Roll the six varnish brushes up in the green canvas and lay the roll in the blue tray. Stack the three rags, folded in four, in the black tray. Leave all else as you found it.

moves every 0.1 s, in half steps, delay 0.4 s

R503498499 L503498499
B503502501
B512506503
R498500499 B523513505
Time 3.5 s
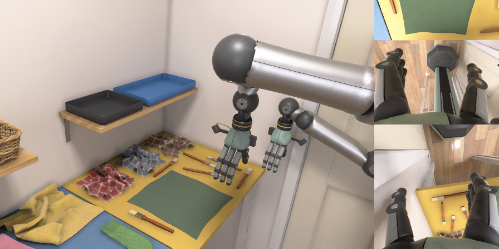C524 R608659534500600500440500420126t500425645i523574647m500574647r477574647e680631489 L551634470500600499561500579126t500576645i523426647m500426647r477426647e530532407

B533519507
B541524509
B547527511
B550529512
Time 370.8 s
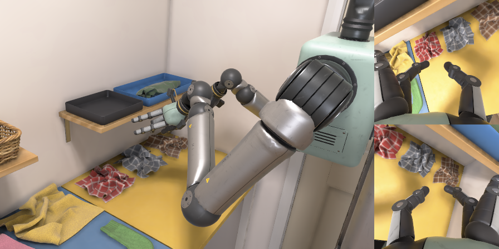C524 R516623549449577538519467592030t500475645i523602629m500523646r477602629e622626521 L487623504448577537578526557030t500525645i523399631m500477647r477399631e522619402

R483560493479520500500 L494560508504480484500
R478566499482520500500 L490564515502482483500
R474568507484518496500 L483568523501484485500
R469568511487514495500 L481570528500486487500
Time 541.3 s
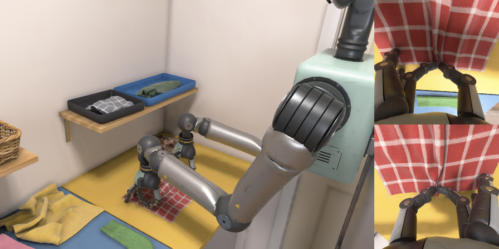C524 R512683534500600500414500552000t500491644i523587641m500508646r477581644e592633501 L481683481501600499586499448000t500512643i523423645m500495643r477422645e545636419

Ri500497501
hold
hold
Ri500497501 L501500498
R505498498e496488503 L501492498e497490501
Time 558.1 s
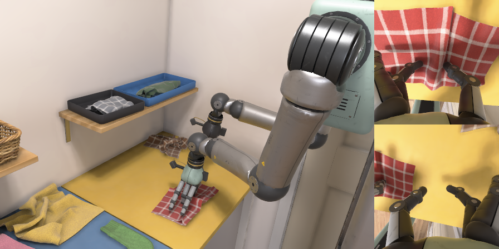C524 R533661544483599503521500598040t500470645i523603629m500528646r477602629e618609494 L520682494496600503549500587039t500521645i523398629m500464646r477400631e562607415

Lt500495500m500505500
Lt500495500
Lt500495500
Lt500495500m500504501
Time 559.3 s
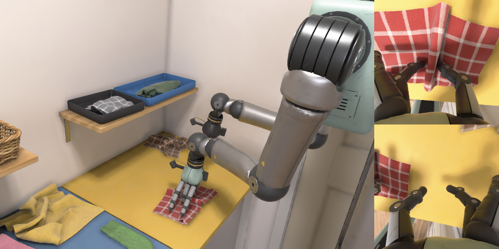C524 R533661544483599503521500598040t500470645i523603629m500528646r477602629e618609494 L520682494496600503549500587019t500506645i523398629m500470646r477400631e562607415

Lm500504500
hold
Lm500504500
hold
hold
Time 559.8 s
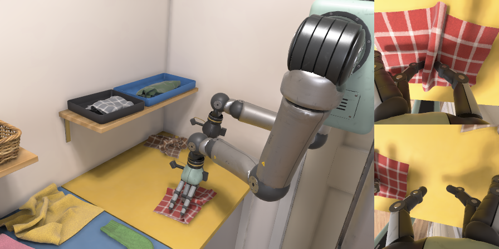C524 R533661544483599503521500598040t500470645i523603629m500528646r477602629e618609494 L520683494496600503549499587010t500502645i523398629m500474646r477399631e562607415

Lm500504500
hold
Lm500504501
hold
Lm500504500
Lt500496499i500500501m500505499
Lt500489494i500503503m500517494r500501501
Lt500482489i500506505m500528488r500504503
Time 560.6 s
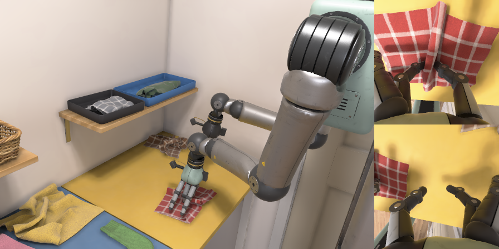C524 R533661544483599503521500598040t500470645i523603629m500528646r477602629e618609494 L520682494496600503549499587008t500502645i523398629m500476646r477399631e562607415

Lt500481488i500506505m500528487r500507505
Lt500483489i500506505m500527488r500507506
Li500506505r500507505
Li500507505r500507504
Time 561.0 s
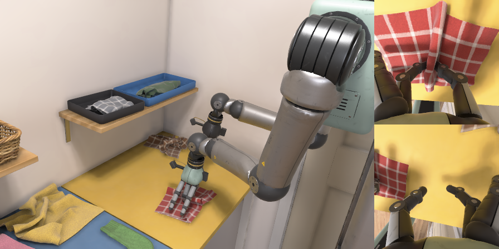C524 R533661544483599503521500598040t500470645i523603629m500528646r477602629e618609494 L520683494496600503549499587000t500499643i523400631m500481645r477401632e562607415

Li500507505r500507504
Li500507504r500507504
Li500507504r500507504
Lr500507504
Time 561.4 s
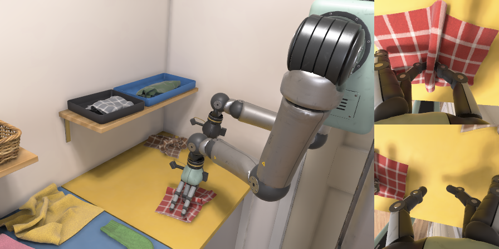C524 R533661544483599503521500598040t500470645i523603629m500528646r477602629e618609494 L520683494496600503549499587000t500499643i523407637m500482644r477410639e562607415

Li500506503
Li500505503r500504502
Li500505502
hold
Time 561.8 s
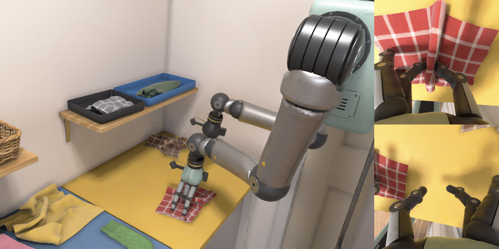C524 R533661544483599503521500598040t500470645i523603629m500528646r477602629e618609494 L520683494496600503549499587000t500499643i523415642m500482644r477418643e562607415

Li500502501
Li500502501
hold
hold
hold
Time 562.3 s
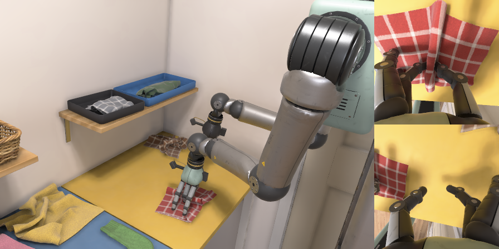C524 R533661544483599503521500598040t500470645i523603629m500528646r477602629e618609494 L520683494496600503549499587000t500499643i523422645m500482644r477419644e562607415

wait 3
L502500496
L502496496r500503501
L502488496
L502480496
L501476498
L501474498
L499472497
L499470497
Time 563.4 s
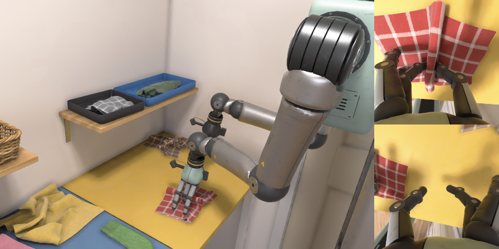C524 R533661544483599503521500598040t500470645i523603629m500528646r477602629e618609494 L520681494496600503549499587000t500499643i523422645m500482644r477422645e562607414

L496464498501500503500
L495460497503502504500
L491454495503502504500
L490450497502502505500
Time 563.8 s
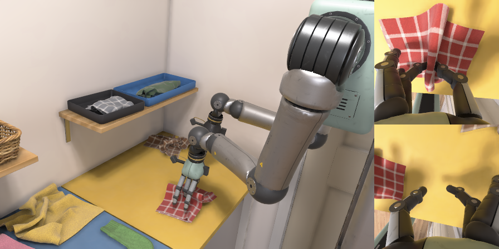C524 R533661544483599503521500598040t500470645i523603629m500528646r477602629e618609494 L520675494496600503549499587000t500499643i523422645m500482644r477422645e560608412

L490448497503502506500
L490450497503504506500
L487450495503506506500
L482450495503506506500
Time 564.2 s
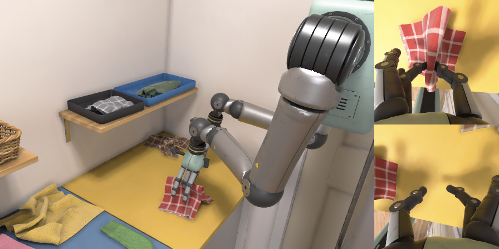C524 R533661544483599503521500598040t500470645i523603629m500528646r477602629e618609494 L518665493492600505550500587000t500499643i523422645m500482644r477422645e555608409

L480454494505510507500
L475456491507516508500
L473456490507518508500
L473458490506518510500
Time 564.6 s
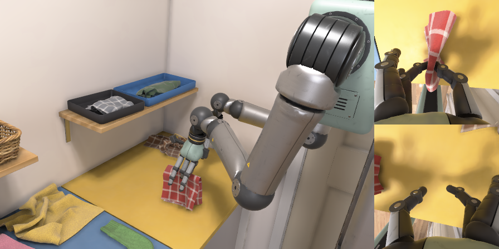C524 R533661544483599503521500598040t500470645i523603629m500528646r477602629e618609494 L515654493488599508553500585000t500499643i523422645m500482644r477422645e549607405

L472460492506518510500
L475466491507516508500
L483474493506512506500
L491484495503508504500
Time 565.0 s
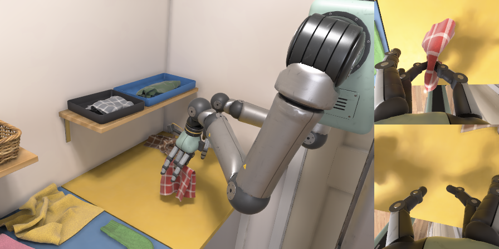C524 R533661544483599503521500598040t500470645i523603629m500528646r477602629e618609494 L509645492482597515564500577000t500499643i523422645m500482644r477422645e546607401

L496492498501504503500
hold
hold
hold
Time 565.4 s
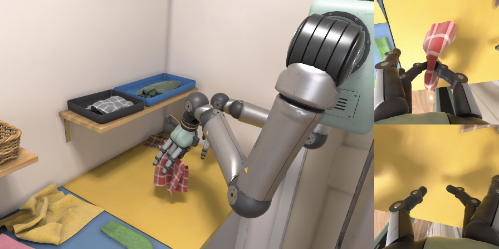C524 R533661544483599503521500598040t500470645i523603629m500528646r477602629e618609494 L504639490480596520571500571000t500499643i523422645m500482644r477422645e547608399

hold
hold
hold
L501498498
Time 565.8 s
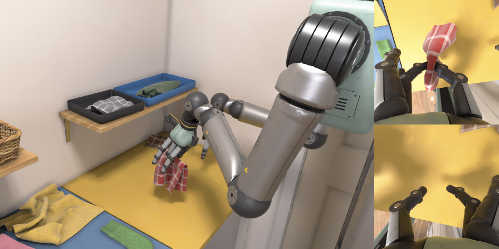C524 R533661544483599503521500598040t500470645i523603629m500528646r477602629e618609494 L504639491479596521571500570000t500499643i523422645m500482644r477422645e547608399

hold
hold
hold
hold
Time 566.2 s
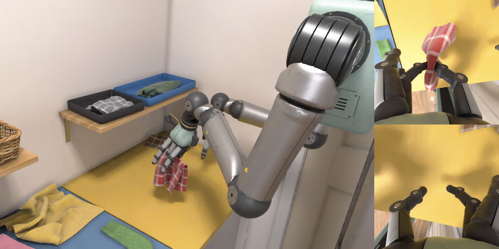C524 R533661544483599503521500598040t500470645i523603629m500528646r477602629e618609494 L504639491479596521571500570000t500499643i523422645m500482644r477422645e547608399

hold
hold
hold
hold
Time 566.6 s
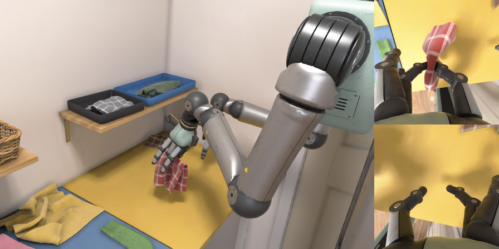C524 R533661544483599503521500598040t500470645i523603629m500528646r477602629e618609494 L504639491479596521571500570000t500499643i523422645m500482644r477422645e547608399

hold
hold
hold
hold
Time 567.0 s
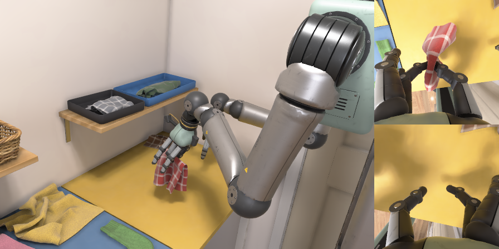C524 R533661544483599503521500598040t500470645i523603629m500528646r477602629e618609494 L504639491479596521571500570000t500499643i523422645m500482644r477422645e547608399

hold
hold
L499492497501504503500
L495484497499508506500
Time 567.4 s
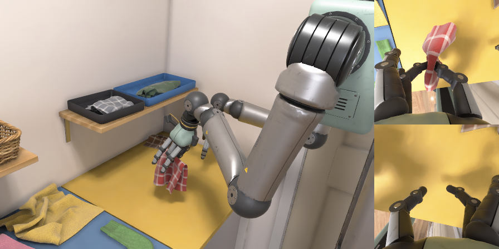C524 R533661544483599503521500598040t500470645i523603629m500528646r477602629e618609494 L504639491479596521571500570000t500499643i523422645m500482644r477422645e547608399

L491472495498514512500
L488462493498520517500
L483454493496524520500
L480452494495526522500
L480452494496526520500
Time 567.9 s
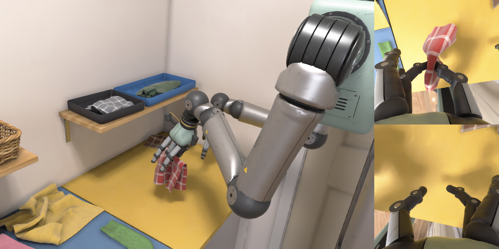C524 R533661544483599503521500598040t500470645i523603629m500528646r477602629e618609494 L503637490477595521574503567000t500499643i523422645m500482644r477422645e544607398

L481450492496526520500e475492487
L483448493495526522500e475490487
L483448493495526522500e472488489
L484444496493526521500e470486493
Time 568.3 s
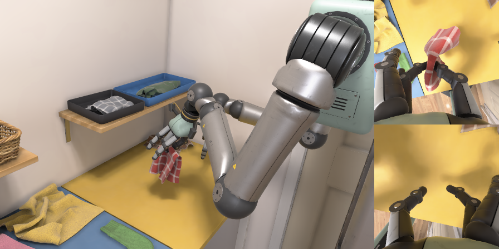C524 R533661544483599503521500598040t500470645i523603629m500528646r477602629e618609494 L499627489466591523583517552000t500499643i523422645m500482644r477422645e535604393

L486440497493526521500
L485438499493524521500
L485438499493524521500
L486438497491526520500
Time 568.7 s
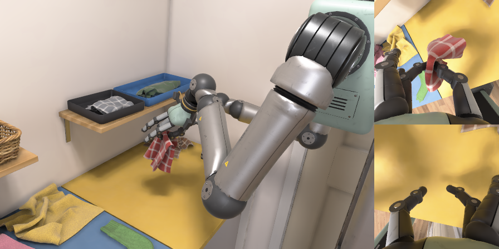C524 R533661544483599503521500598040t500470645i523603629m500528646r477602629e618609494 L494616488457586527588533534000t500499643i523422645m500482644r477422645e528601391

L486438497491526522500
L485436499492524523500
L481434501491524522500
L478428504489524521500
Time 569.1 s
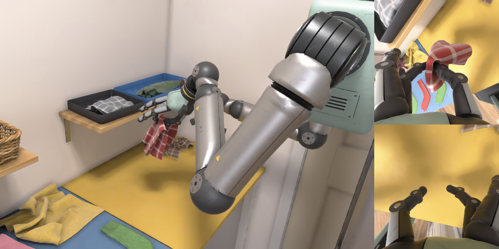C524 R533661544483599503521500598040t500470645i523603629m500528646r477602629e618609494 L490602488449580532586549515000t500499643i523422645m500482644r477422645e523599391

L471424507489522521500
L468420513489522521500
L463418514488522523500
L459424517489520521500
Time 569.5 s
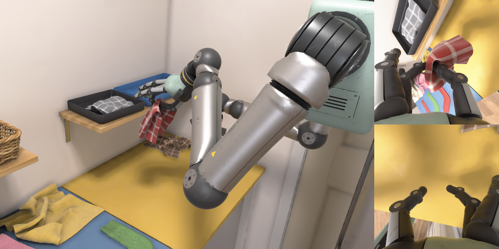C524 R533661544483599503521500598040t500470645i523603629m500528646r477602629e618609494 L486588488443573536577563495000t500499643i523422645m500482644r477422645e520597394

L456434520490516519500
L446446530493512517500
L435464538495510513500
L430476542498508512500
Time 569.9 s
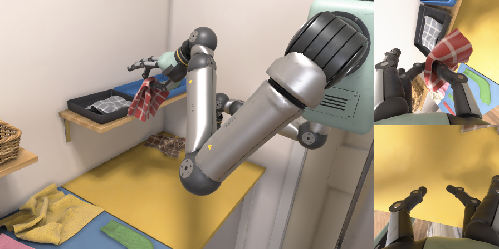C524 R533661544483599503521500598040t500470645i523603629m500528646r477602629e618609494 L478571491438567540564573477000t500499643i523422645m500482644r477422645e517594405

L429482544499506511500
L433488541500504509500
L438496540501502507500
L442506537503500506500
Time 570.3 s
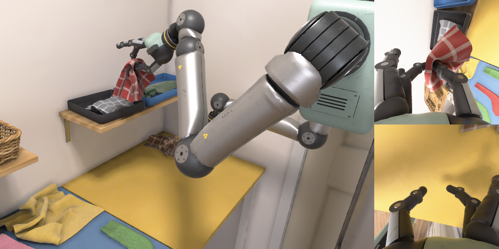C524 R533661544483599503521500598040t500470645i523603629m500528646r477602629e619609494 L464561499434562542553578467000t500499643i523422645m500482644r477422645e514589414

L445514534503500506500
L448516534
L451518533503500504500
L454516532504500505500
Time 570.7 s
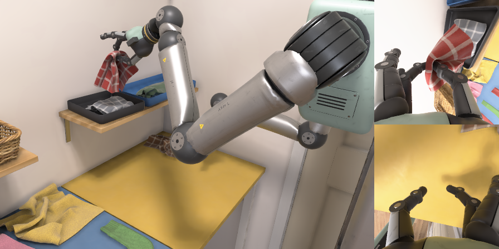C524 R533661544483599503521500598040t500470645i523603629m500528646r477602629e619609494 L451559507432559544548580465000t500499643i523422645m500482644r477422645e511586419

L460516529
L471510521503500504500
L483506511
L492502502
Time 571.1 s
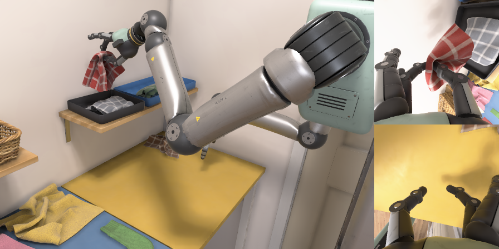C524 R533661544483599503521500598040t500470645i523603629m500528646r477602629e619609493 L439563515431557544545582466000t500499643i523422645m500482644r477422645e509582422

hold
hold
hold
hold
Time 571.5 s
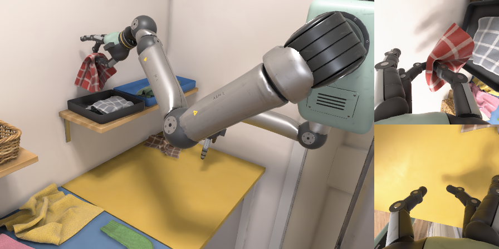C524 R533661544483599503521500598040t500470645i523603629m500528646r477602629e619609493 L431565521429555545544584467000t500499643i523422645m500482644r477422645e507579424

hold
hold
hold
hold
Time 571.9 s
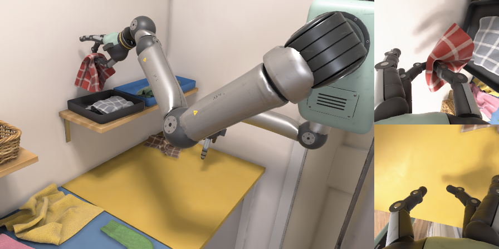C524 R533661544483599503521500598040t500470645i523603629m500528646r477602629e619609493 L431566521429554545544584467000t500499643i523422645m500482644r477422645e507579424

L500500500502504496500
L499502502505510496500
L498508504506516492500
L495512504509522487500
L494516503512524486500
L495518504511524488500
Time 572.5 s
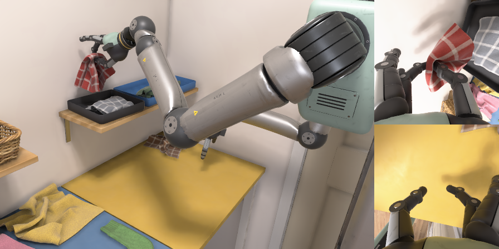C524 R533661544483599503521500598040t500470645i523603629m500528646r477602629e619609493 L431566521431555547544583467000t500499643i523422645m500482644r477422645e510581426

L496512503507518490500
L499506502506512494500
hold
L502498496501500498500
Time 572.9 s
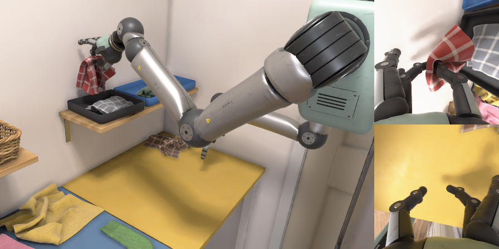C524 R533661544483599503521500598040t500470645i523603629m500528646r477602629e619609493 L430569522443557560546582466000t500499643i523422645m500482644r477422645e518583434

hold
hold
hold
hold
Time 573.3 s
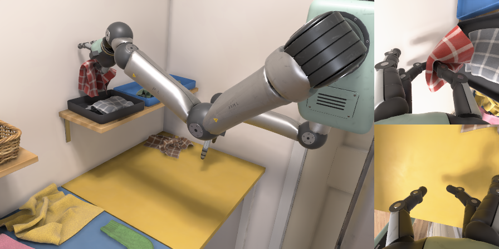C524 R533661544483599503521500598040t500470645i523603629m500528646r477602629e619609493 L429571523453557567547581465000t500499643i523422645m500482644r477422645e522581441

hold
hold
hold
hold
L504502497
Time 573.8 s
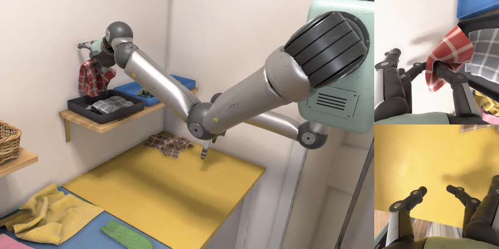C524 R533661544483599503521500598040t500470645i523603629m500528646r477602629e619609493 L429571523453557567547581465000t500499643i523422645m500482644r477422645e521581441

L504506497
L505512496
L508516493
L515518490498500499500
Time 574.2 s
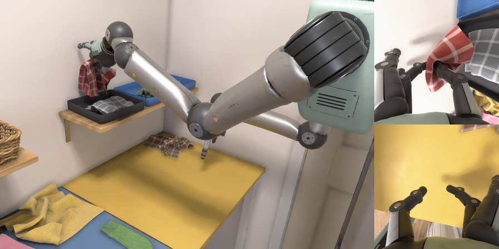C524 R533661544483599503521500598040t500470645i523603629m500528646r477602629e619609493 L429571523452557567547581465000t500499643i523422645m500482644r477422645e522581441

L518518487496500498500
L522518484496498495500
L525516482496498495500
L525516482494498494500
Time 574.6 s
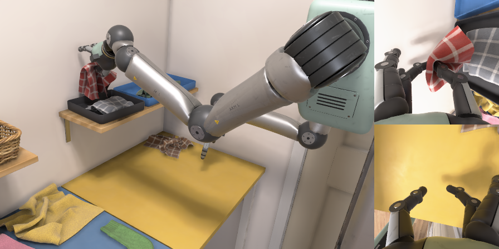C524 R533661544483599503521500598040t500470645i523603629m500528646r477602629e619609493 L430574522453557567547581465000t500499643i523422645m500482644r477422645e523583439

L524516481494496494500
L521518482492496494500
L520520483492498494500
L519518485492498494500
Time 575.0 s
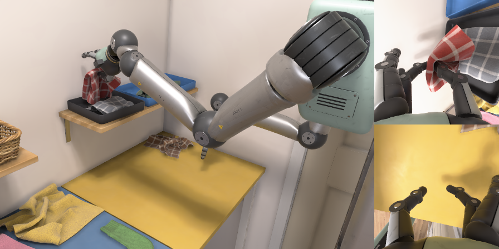C524 R533661544483599503521500598040t500470645i523603629m500528646r477602629e619609493 L435579519454561565550578463000t500499643i523422645m500482644r477422645e527587438

L521518486490496493500
L518518487490496493500
L515520488490496493500
L515520490490496493500
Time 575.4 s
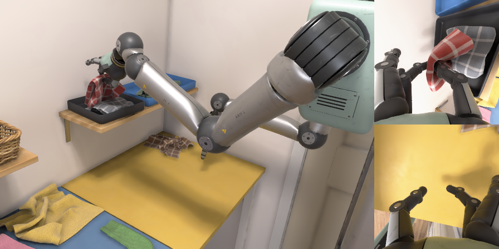C524 R533661544483599503521500598040t500470645i523603629m500528646r477602629e619609493 L439583515455566560555573460000t500499643i523422645m500482644r477422645e529589436

L513520489489496492500
L512518490489496492500
L511516492488496493500
L507512495491496495500
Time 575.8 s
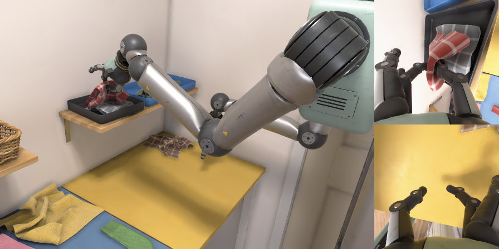C524 R533661544483599503521500598040t500470645i523603629m500528646r477602629e619609493 L443588513457573553560567457000t500499643i523422645m500482644r477422645e529590435

L505506496495498497500
L504502497
hold
hold
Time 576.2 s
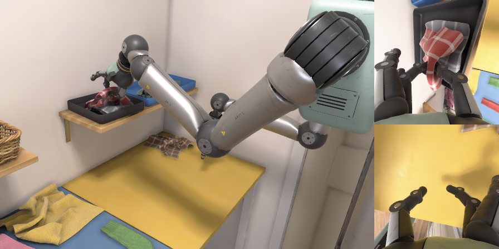C524 R533661544483599503521500598040t500470645i523603629m500528646r477602629e619609493 L445592511460579546565560453000t500499643i523422645m500482644r477422645e527590434

hold
L502500496
L504502497496498498500
L504504497494498494500
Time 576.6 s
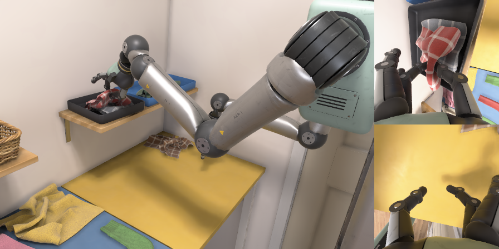C524 R533661544483599503521500598040t500470645i523603629m500528646r477602629e619609493 L445593511460580544566559453000t500499643i523422645m500482644r477422645e527590434

L505506496492498494500
L506512497489498494500
L506512497489496494500
L505510496489496494500
L505506496489496494500
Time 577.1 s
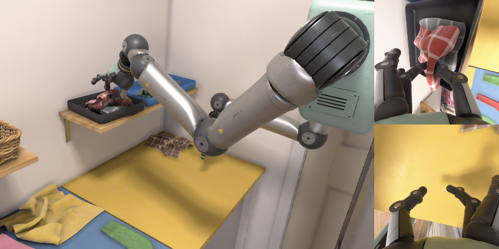C524 R533661544483599503521500598040t500470645i523603629m500528646r477602629e619609493 L446594511462583541568555452000t500499643i523422645m500482644r477422645e526589434

L505506496491498495500
L504504497
L504500497498500499500
hold
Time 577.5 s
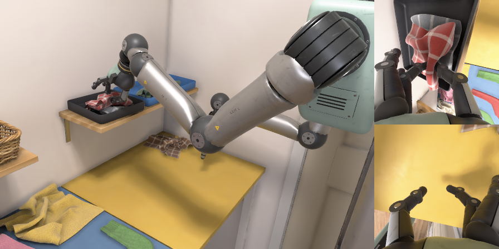C524 R533661544483599503521500598040t500470645i523603629m500528646r477602629e619609493 L446597510465588532572547449000t500499643i523422645m500482644r477422645e523587434

hold
hold
Lt500486491i500498499m500524490r500498499
Lt500500497i500488494m500515496r500489494
